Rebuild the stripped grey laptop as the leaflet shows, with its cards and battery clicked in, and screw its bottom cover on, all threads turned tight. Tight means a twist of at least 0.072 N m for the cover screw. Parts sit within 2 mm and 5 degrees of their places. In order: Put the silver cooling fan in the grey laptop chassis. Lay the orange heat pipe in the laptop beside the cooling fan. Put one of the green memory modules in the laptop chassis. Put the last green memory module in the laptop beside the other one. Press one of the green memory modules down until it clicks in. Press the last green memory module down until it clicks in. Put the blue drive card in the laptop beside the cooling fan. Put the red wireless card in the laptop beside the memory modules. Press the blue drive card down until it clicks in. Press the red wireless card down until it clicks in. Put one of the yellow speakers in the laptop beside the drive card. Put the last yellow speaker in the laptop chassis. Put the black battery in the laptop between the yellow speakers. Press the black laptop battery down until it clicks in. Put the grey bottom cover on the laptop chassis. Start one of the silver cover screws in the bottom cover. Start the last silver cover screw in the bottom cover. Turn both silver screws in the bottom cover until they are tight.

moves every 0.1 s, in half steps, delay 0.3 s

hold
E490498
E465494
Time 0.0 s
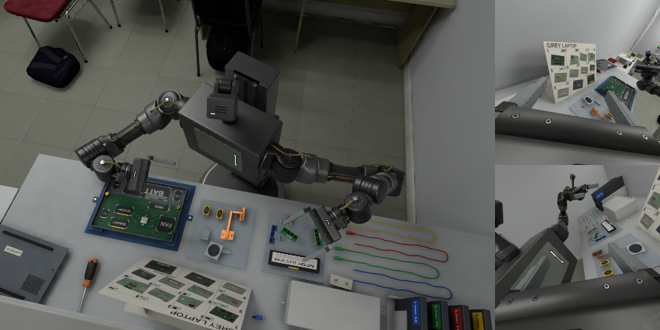C565 R434747352598516487483533407110e345786396 L534738300412523459456493590110e629767363

E436489
E418486
E421486
E445490
hold
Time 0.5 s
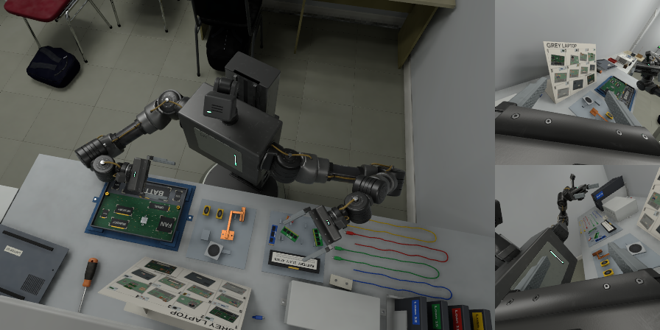C565 R434747352598516487483533407110e345786396 L534738300412523459456493590110e629767363

hold
hold
hold
hold
hold
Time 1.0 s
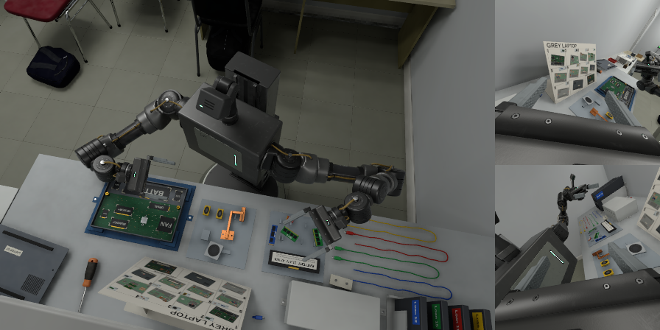C565 R434747352598516487483533407110e345786396 L534738300412523459456493590110e629767363

hold
R500494500 L500494500
R500486500e500486500 L500486500e500486500
R500474500e500474500 L500474500e501474502
R500464500e500464500 L500464500e500462500
R501454502e499456498 L499454503e500458496
R500448500e501452497 L498448501e499454494
R500450500e501452497 L500450500e500454496
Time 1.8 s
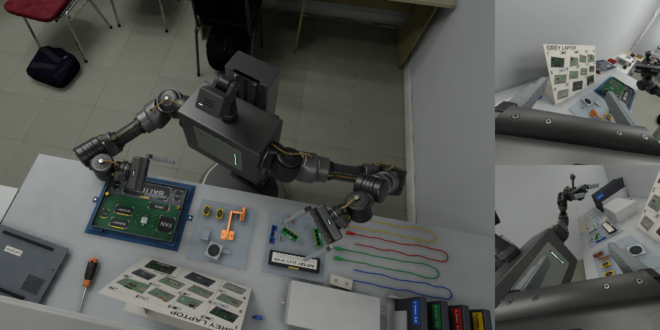C565 R435744352598516487483533407110e345783395 L534735300412523459456493590110e629764362

R500454500e500454500 L500454500e500454500
R500456500e500456500 L500456500e501456502
R498460501e501460502 L500460500e501458502
R498454501e500454500 L500454500e500456500
R500454500e500454500 L500454500e500456500
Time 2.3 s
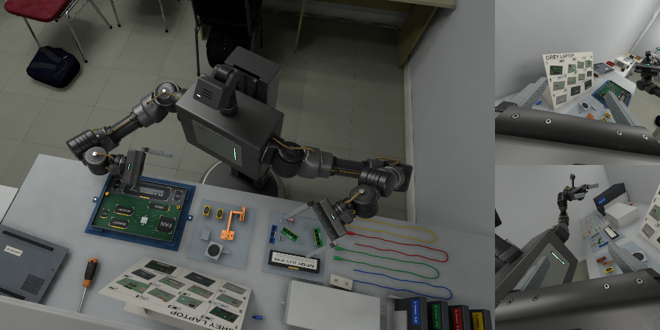C565 R435732352598516487483533407110e345772395 L534723300412523459456493590110e629753361

R500456500e500456500 L500456500e501456502
R500458500e500458500 L500458500e500458500
R500458500e500458500 L500458500e500458500
R500460500e500458500 L500458500e501458502
R500458500e500458500 L501458502e500458500
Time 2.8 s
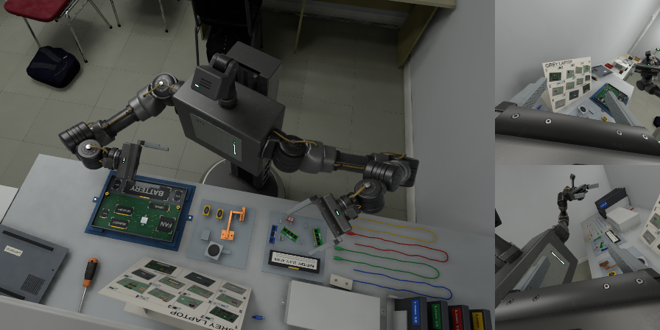C565 R434721352598516487483533407110e345761395 L534712300412523459456493590110e629742361

R501456502e500456500 L501456502e500458500
R501456502e500456500 L500456500e500456500
R500458500e500458500 L500458500e501456502
R500460500e501460502 L500460500e501460502
R498456501e500456500 L498456501e500456500
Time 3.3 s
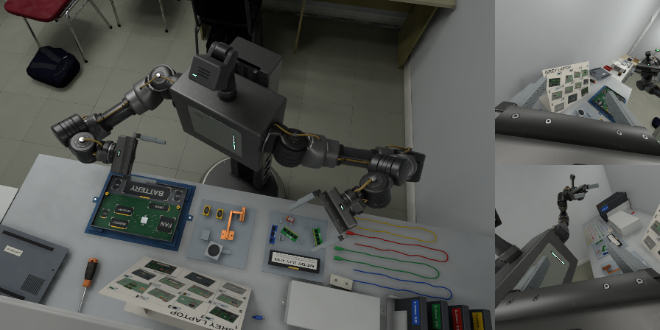C565 R435710352598516487483533407110e345750395 L534701300412523459456493590110e629731361

R500456500e500456500 L498454501e500456500
R500458500e500458500 L500458500e500458500
R500466500e499464503 L500466500e500462504
R500476500e500472504 L500476500e501470509
R500488500
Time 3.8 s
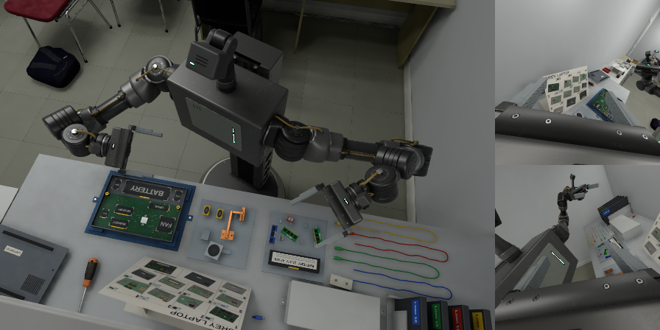C565 R435700352598516487483533407110e345740395 L534690300412523459456493590110e629720362

hold
hold
hold
hold
hold
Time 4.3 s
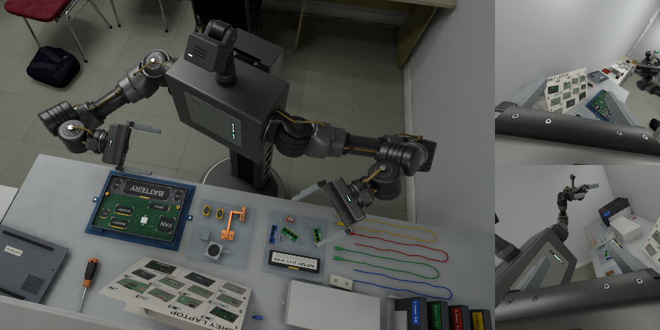C565 R435696352598516487483533407110e345734396 L534687300412523459456493590110e629715363

hold
L495500499503502501500
L488504496505502501500
L476510491513506502500e493500462
L465514488519508505500e492500444
L454518486524510504500e486500431
L441524484530510503500e480494421
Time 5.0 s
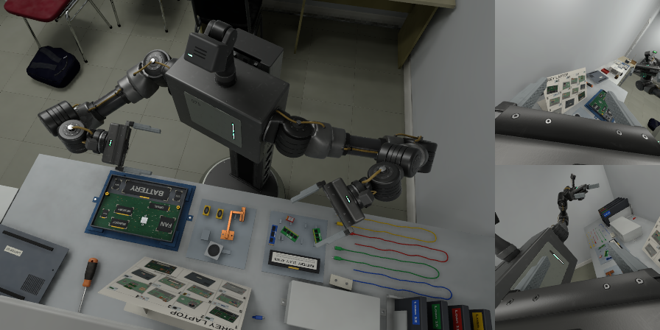C565 R435695352598516487483533407110e345734396 L533687300411523460457492590110e629714362

L429530487534512498500e472486407
L418532491537514496500e464480398
L411536496539514491500e456470393
L407540500540512485500e446458392
L405546506540508478500
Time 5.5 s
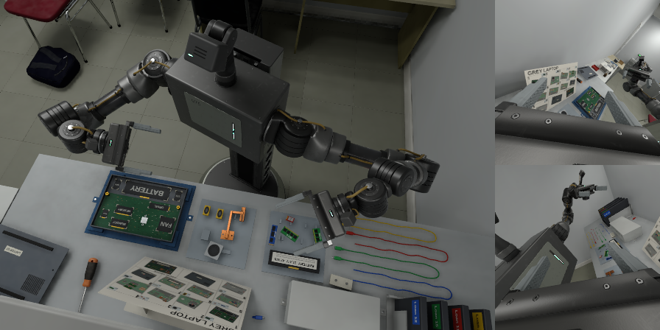C565 R435695352598516487483533407110e345734396 L520692296408529473465471589110e625713344

L407550509539506472500
L412554513538502466500e418422407
L421556513532496460500e412408420
L435556512524488455500e411396437
L450556509520484453500e407396451
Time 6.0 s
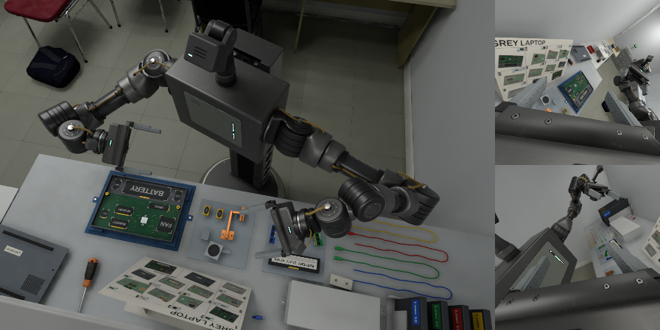C565 R435695352598516487483533407110e345734396 L498703297412548495466447578110e611702318

R499498503 L466554502513478452500e408392467
L480550494507474454500e408392483
L494542487501470455500e412396497
L506534480496468458500e416402509
L516524476493468462500e424410518
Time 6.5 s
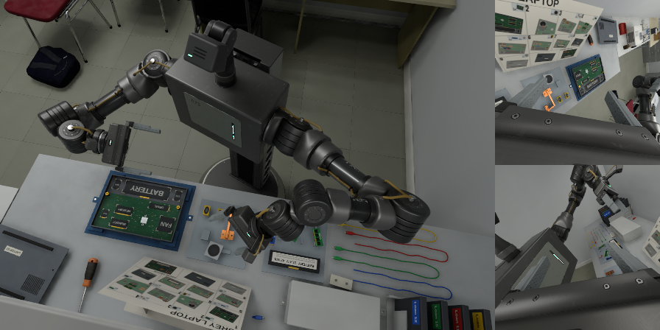C565 R434695352598516487483533407110e345734396 L483717299436577501439449561110e588678303

L521516473489470467500e432420523
L524508474488472472500e441432526
L524502474487474478500e448442527
L522498478489478481500e459454525
L516496483492484486500e469468519
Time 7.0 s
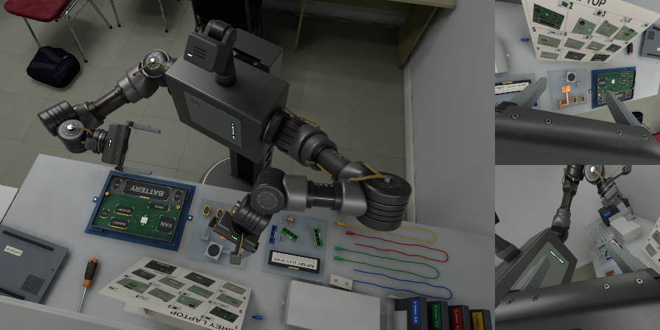C565 R434695352598516487483533407110e345734396 L484725294468593485412476542110e569655305

L511496491495490491500e481480511
L507498496e491490505
hold
hold
hold
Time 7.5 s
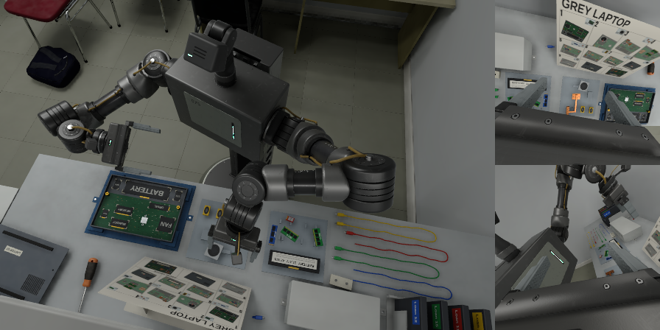C565 R434695352598516487483533407110e344734396 L488725289485595473404492528110e560645310

hold
R493506497506508506500
R488514491512518512500
R483520487517526516500
R480522486518528517500
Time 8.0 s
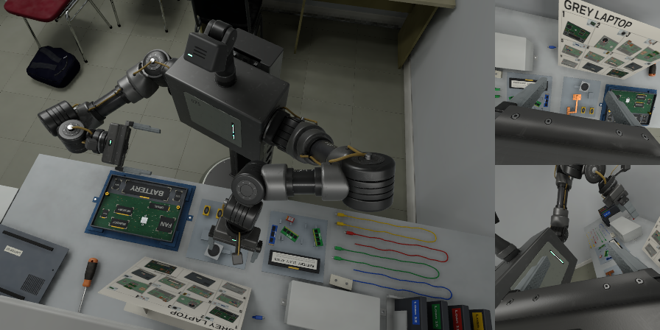C565 R434695352598516487482533407110e345734396 L489725289485595473404493527110e559644310

R478522487519530519500
R478522487519530519500
R478524487519530519500e483448518
R478524487519530519500e480436524
R478524487519530519500e482432528
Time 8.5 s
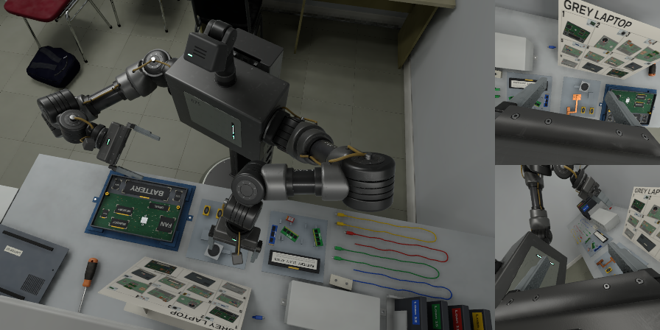C565 R430701349589533470458542420110e341727400 L489725289485595473404493527110e559645310

R477524488519530519500e484428524
R477524488519530519500e491426520
R475524489520530521500e497422514
R475524489520530518500e505424509
R476522491520530518500e506426506
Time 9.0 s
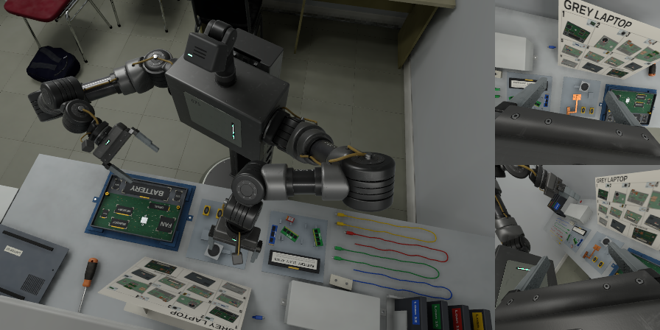C565 R424707346573552455432544441110e336712405 L489725289485595473404493527110e560645310

R476522491519528519500e511424503
R474522492519528519500e517426497
R474522492519530519500e522426494 L500500500
R474522492520530521500e526424489
R475522494520530521500e530424489
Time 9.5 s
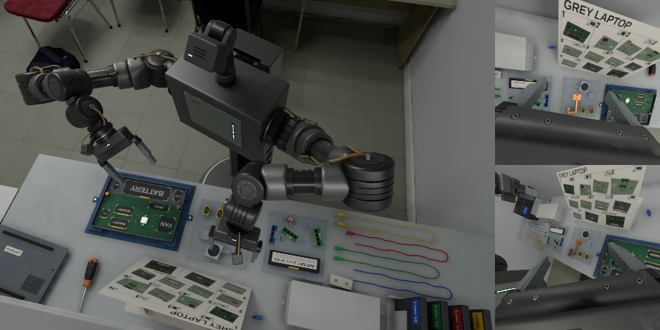C565 R418713344551570450414539468110e337694407 L489725289485595473404493527110e560645310

R475520494519530519500e534428487
R475520494519530519500e537430484
R474520495519530519500e542432481
R475520497519530519500e547434481
R475520497519530519500e549438480
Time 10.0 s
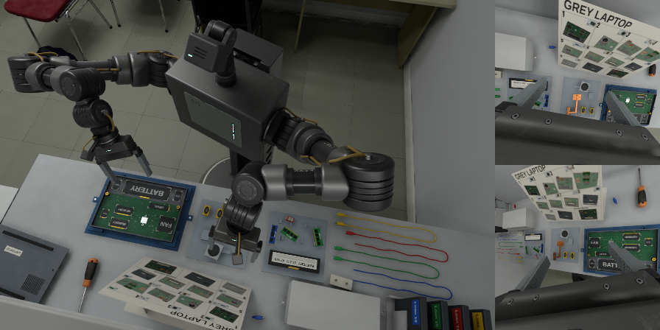C565 R412718342526585453404527497110e343676405 L489725289485595473404493527110e559645310

R477518497518526517500e549444480
R481514495517524516500e548448483
R485510498512518512500e539460488
R488508500508512509500e528472492
hold
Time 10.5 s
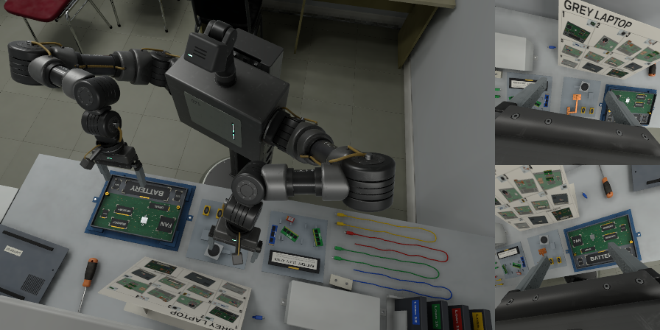C565 R406723341501593464403511524110e354660401 L489725289485595473404493527110e559645310

R498502501501502502500
hold
hold
hold
B500500505
B500500519
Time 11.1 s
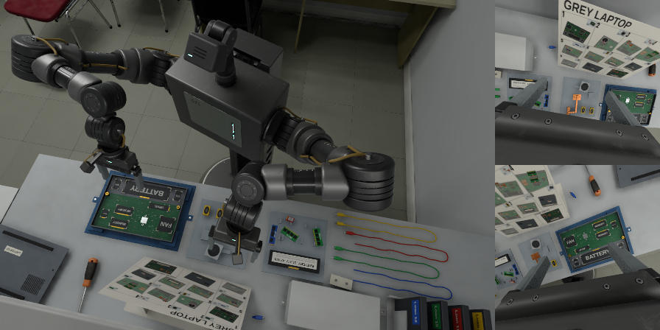C565 R404724340494595469405504532110e360654399 L489725289485595473404493527110e560645310

B500500537
R503498498 L504500500 B500500551
R507498496 L508500498 B500500555
B500500549
R500500500 B500500533
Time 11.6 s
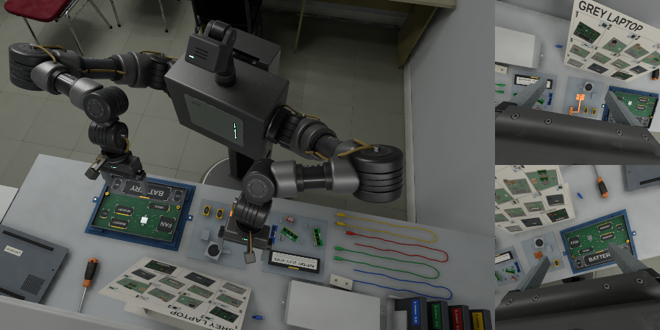C565 R410725335497595468403505525110e362654392 L498725289488595472402493520110e565645314

L494498502 B500500514
R491500503 L490498502
hold
hold
hold
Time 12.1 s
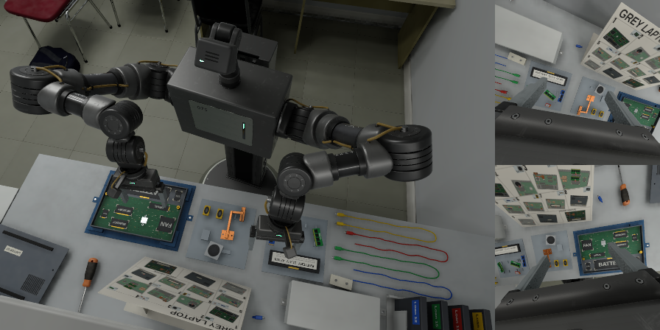C565 R423724325500595468401504512110e368654373 L517725291491595471401493508110e581645327

hold
hold
hold
hold
hold
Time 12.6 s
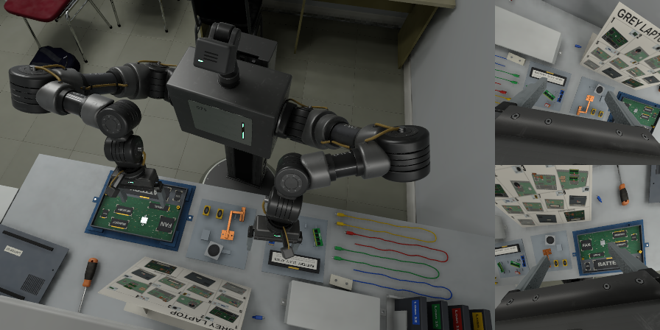C565 R422724325500595468401504512110e367654374 L516725291491595471401493508110e580645326

hold
L491514503500502500460e492510484
L477530508499504498460e480520467
L460550512499508496460
L449566516498510494470
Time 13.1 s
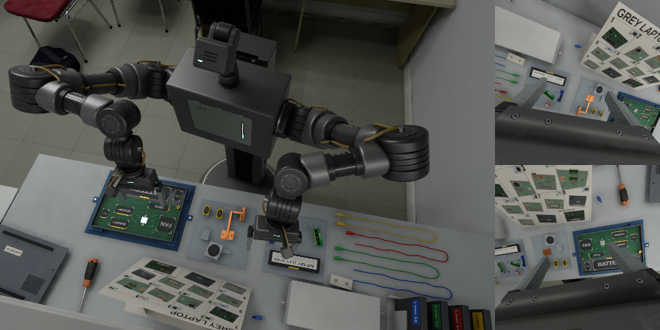C565 R422724325500595468401504512110e367654374 L515725291491595471401493508110e580645326

L439580520497512492500
L434586524497514492500
L432590524497514492500
L433592522497514492500e382534455
L437594520497512492500e378540461
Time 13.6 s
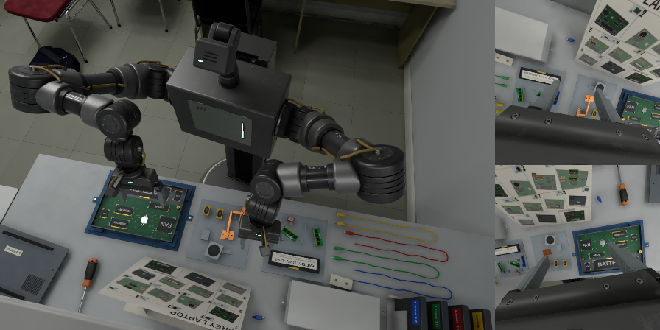C565 R422724325500595468401504512110e367654374 L504740295493595470401498516066e568649316

L439596520497512491500
L442596521497512491500
L442596521497514491500
L445594520497512491500
L449590516497512491500e393572498
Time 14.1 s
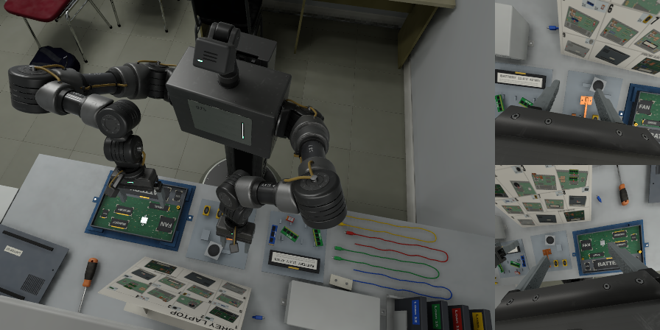C565 R422724325500595468401504512110e367654374 L488763300497595468404506526066e538658305

L452580515495510491500
L456572514495508493500
L464562511499506496500
L470554506499504498500
L479544501499504498500
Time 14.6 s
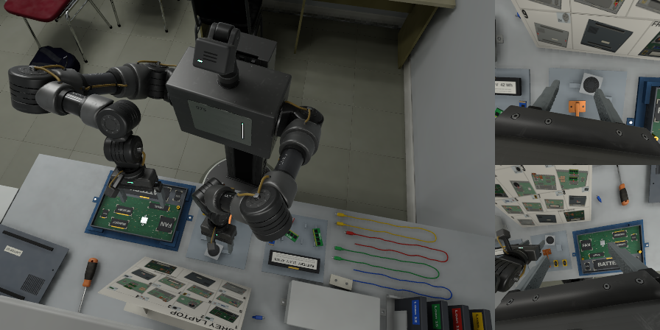C565 R422724325500595468401504512110e367654374 L475785304502594465408515535066e510676303

L485536499
L490526497
L497520497
L501510496
L501504497
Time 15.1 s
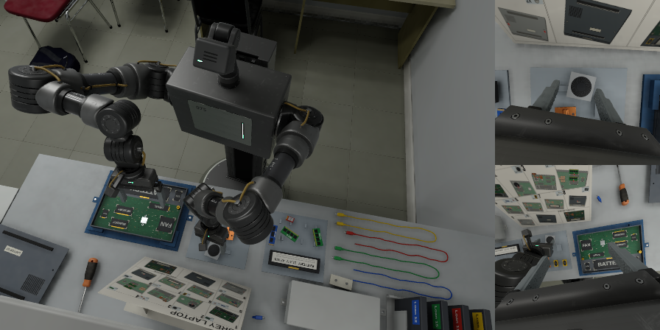C565 R422724325500595468401504512110e367654374 L469797305503594465409517538066e500688303

hold
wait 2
L497508503
L493518505498500501500e493524498
L492522503e496534495
L495522498e502532493
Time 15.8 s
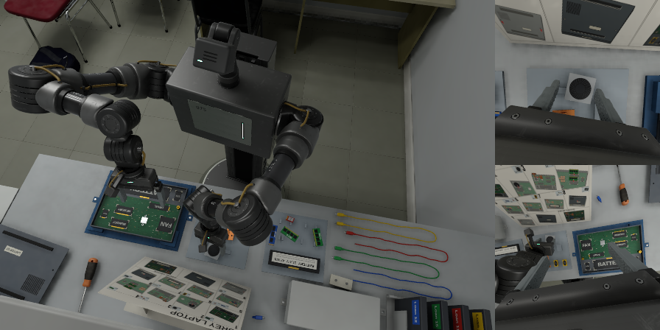C565 R422724325500595468401504512110e367654374 L469799305502594465409517538066e500690303

L498518494e507528491
L500516494e506518494
hold
hold
hold
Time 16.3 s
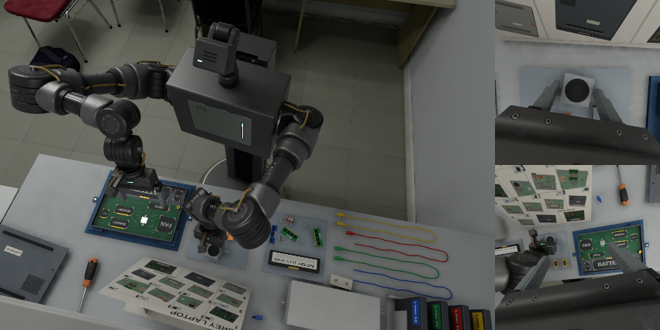C565 R422724325500595468401504512110e367654374 L467804305502593464409517538066e499697302

L500500500500500500488
hold
hold
hold
hold
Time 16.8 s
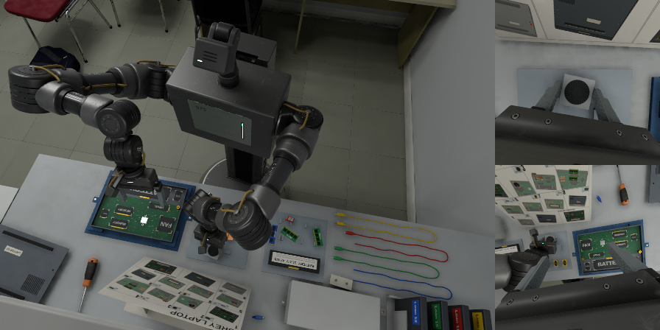C565 R422724325500595468401504512110e367654374 L467805304502593464409517538057e500698301

L500500500500500500495
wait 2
L500486500
R503502501500500500460 L502470499500504500500
R513512502502500499460e509494497 L507452495501514497500
R529528502503500497460e523488492 L516444492502524495500
R549548501505500496460e540484481 L524440485502532493500
R567564503505500496460e550498461 L529440481502536493500
R578576504506500494460e555520440 L534442477502538493500
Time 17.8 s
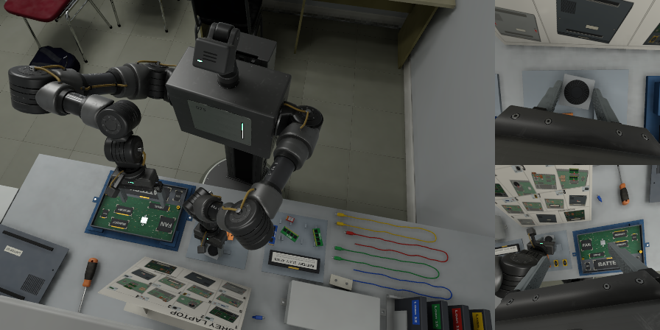C565 R423725325501595469401505512109e368654374 L468800304501593464411517542057e502694301

R584584504508500493460 L539446473500538494500
R584588504510500492468 L541450472500538494500
R582590504510500492500 L543452472499538492500
R580592505512500492500 L545450471501538491500
R577594506512498493500 L544450469500538494500
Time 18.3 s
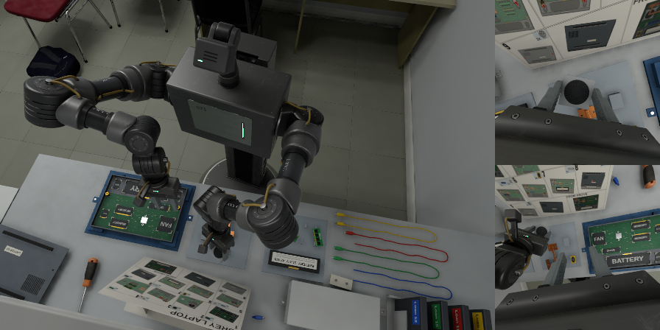C565 R439741326504596473401508513037e380656363 L475786299496594466428521566057e516680299

R575596507514498493500 L545452471500538494500
R574596505514500493500e560576449 L545452471500538494500e589468511
R572594506514500493500 L541454472500536494500
R568590505513500495500 L538458476500532494500
R561584506511498496500e548588468 L533466480500526494500
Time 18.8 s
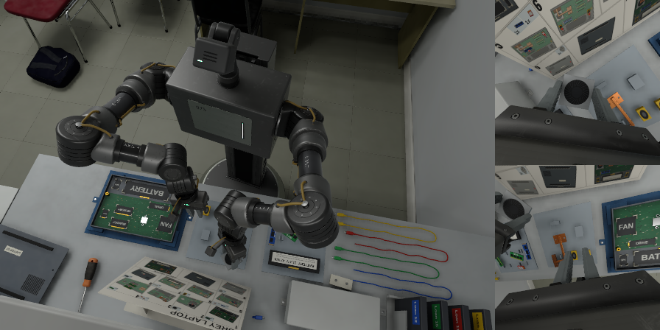C565 R458764327510598484402512513019e395673345 L486774292490594468455525586057e539671298

R556576503509498495500 L526470482501522496500
R546566505507500495500 L519478487499518496500
R537556504505500496500 L514484491499512498500
R529546502 L507492495499506498500
R522538501502500499500 L502496499
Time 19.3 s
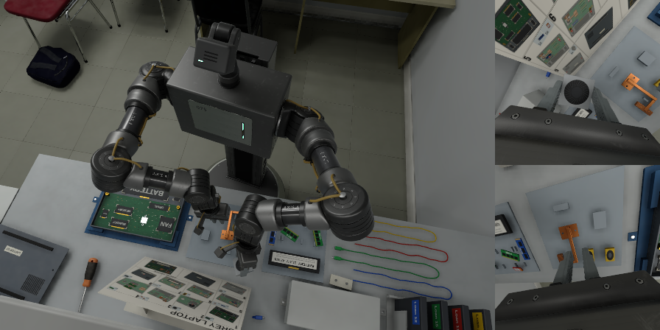C565 R475786328515599495402515514019e409693336 L495764286487595471480526594057e556666301

R513530500
R506522500
hold
R500504500
hold
